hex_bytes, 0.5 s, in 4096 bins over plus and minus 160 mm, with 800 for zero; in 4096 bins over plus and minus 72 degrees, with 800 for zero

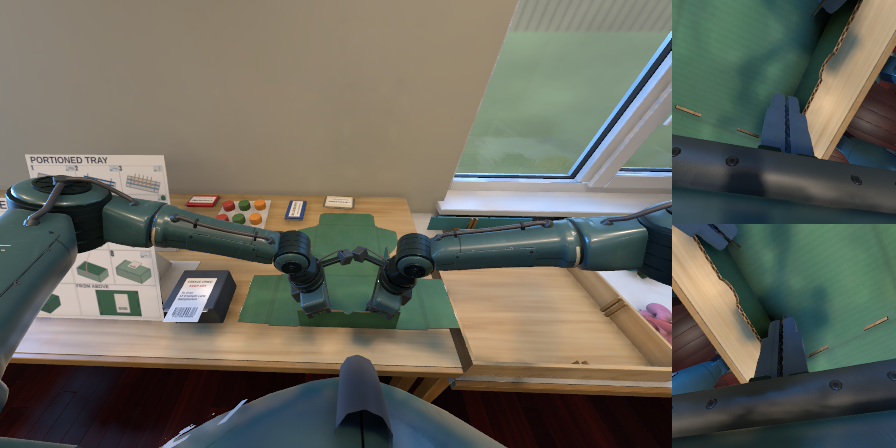R 83 509 287, -25 96 8, 32 0 95, 2. L -21 511 286, 27 96 3, 17 -1 -99, 2. Base. Camera 575, 0 66 75, 100 0 0

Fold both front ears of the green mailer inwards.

7D78FB7EB77A8009EBDB17D97027EE8857FB625DB2800800800
